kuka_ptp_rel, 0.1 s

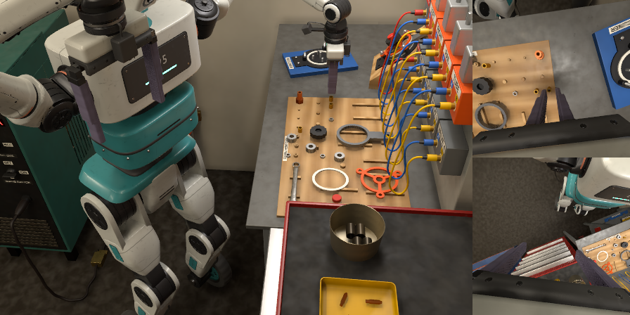R joints 159 42 -115 94 -39 111 -130, 330 -230 450, 0 0 -100, 0 100 0, 128. L joints 62 105 -76 108 92 -75 36, 291 548 58, 0 0 -100, -53 85 0, 22. Torso joints 388. Base. Camera 944 -629 954, -51 55 -66, 77 63 -7

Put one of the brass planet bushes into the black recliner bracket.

R: PTP_REL {A1 -0.04, A2 0.02, A3 -0.02, A4 -0.03, A5 -0.04, A6 0.00, A7 -0.05}
L: PTP_REL {A1 -0.13, A2 -0.22, A3 -0.10, A4 0.04, A5 -0.17, A6 0.20, A7 0.27}
